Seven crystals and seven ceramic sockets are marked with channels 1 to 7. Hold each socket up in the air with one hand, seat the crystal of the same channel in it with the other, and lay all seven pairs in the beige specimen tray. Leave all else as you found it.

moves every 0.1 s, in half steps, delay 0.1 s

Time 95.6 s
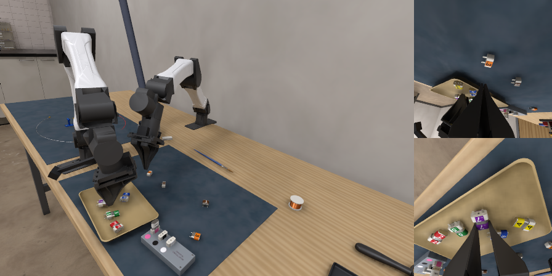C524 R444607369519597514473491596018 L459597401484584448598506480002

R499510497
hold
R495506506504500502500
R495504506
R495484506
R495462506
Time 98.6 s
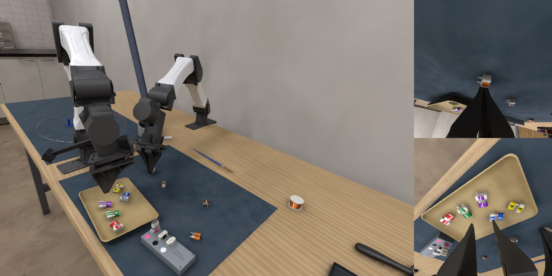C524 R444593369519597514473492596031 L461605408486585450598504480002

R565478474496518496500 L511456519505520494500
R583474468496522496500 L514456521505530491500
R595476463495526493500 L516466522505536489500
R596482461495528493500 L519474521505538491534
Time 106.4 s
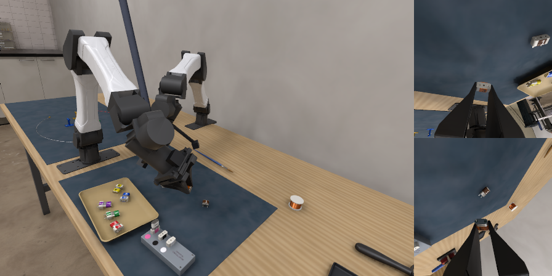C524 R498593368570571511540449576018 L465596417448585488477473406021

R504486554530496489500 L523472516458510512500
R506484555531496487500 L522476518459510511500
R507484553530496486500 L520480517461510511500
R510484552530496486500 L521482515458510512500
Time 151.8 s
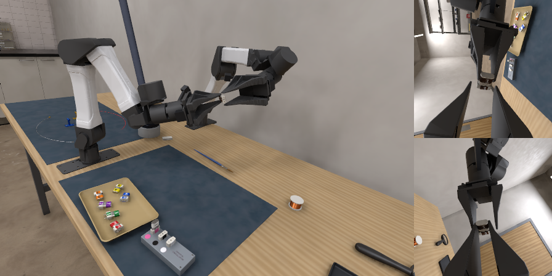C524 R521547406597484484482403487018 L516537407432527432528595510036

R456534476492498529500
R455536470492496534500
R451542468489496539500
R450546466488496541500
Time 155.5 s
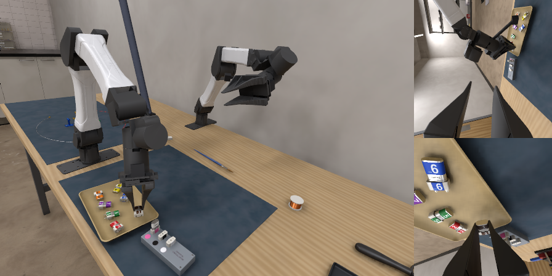C524 R465605359503593464595508529018 L516537407432527432528595510036

R502520496499500502512
hold
hold
R503504499
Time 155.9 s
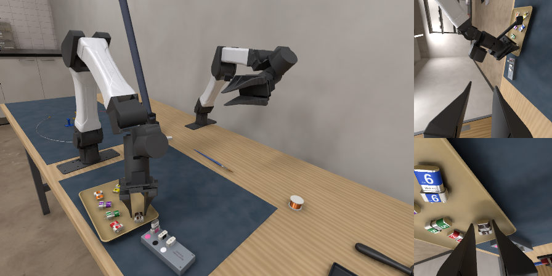C524 R464608359502593464595509530030 L516537407432527432528595510036

R501500498
R497484496498502499500
R490464493498504499500
R475440483498510499500
R455428473500518500500
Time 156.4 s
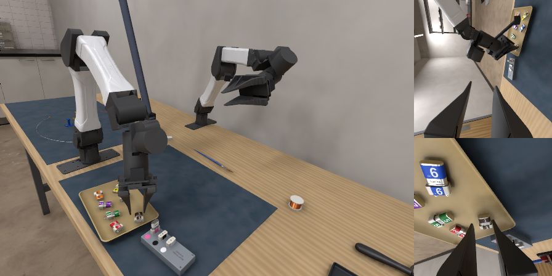C524 R462603357501593463596509527030 L516537407432527433528595510036

R434428462500526500500
R420438455500530500500
R409448450502532501500
R406458446502532501500
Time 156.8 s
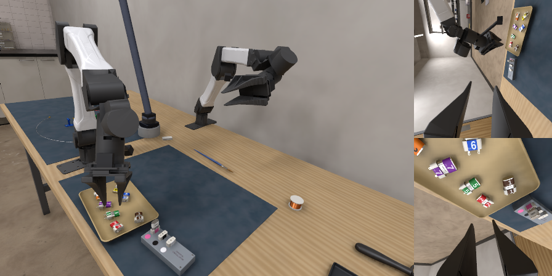C524 R449591349494593463599509508030 L516537407432527432528595510036

R416468453502528501500
R434480462501524498500
R454488475501516498500
R469492482502510501500
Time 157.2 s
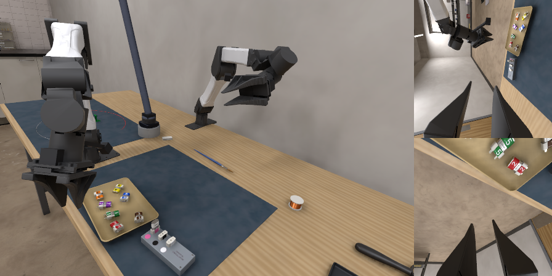C524 R436586341489593464599509491030 L516537407432527433528595510036

R484496492
hold
hold
hold
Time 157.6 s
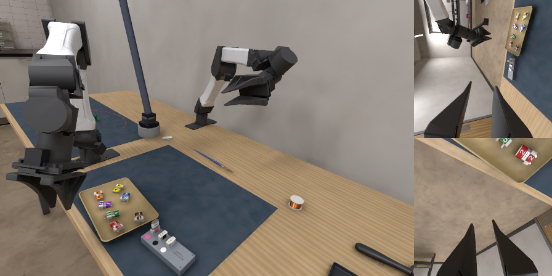C524 R434586340487593465599509489030 L516537407432527433528595510036

hold
hold
hold
hold
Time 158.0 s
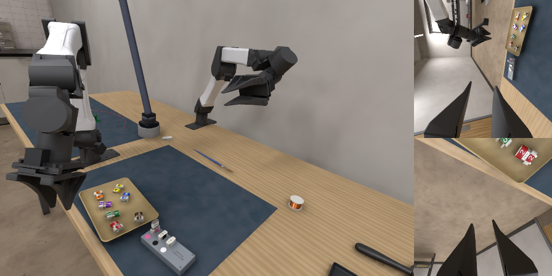C524 R434586340487593465599509489030 L516537407432527433528595510036

hold
hold
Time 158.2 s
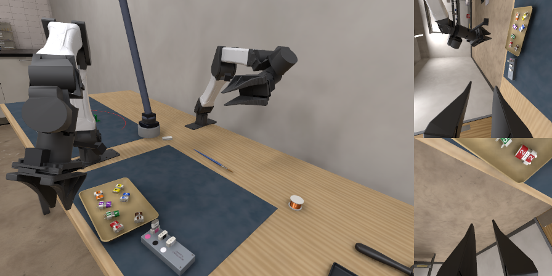C524 R434586340487593465599509489030 L516537407432527433528595510036

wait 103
R499502502
hold
hold
hold
hold
hold
hold
hold
hold
hold
hold
hold
hold
hold
hold
hold
hold
hold
hold
hold
hold
hold
hold
hold
hold
hold
hold
hold
hold
hold
hold
hold
hold
hold
hold
hold
hold
hold
hold
hold
done
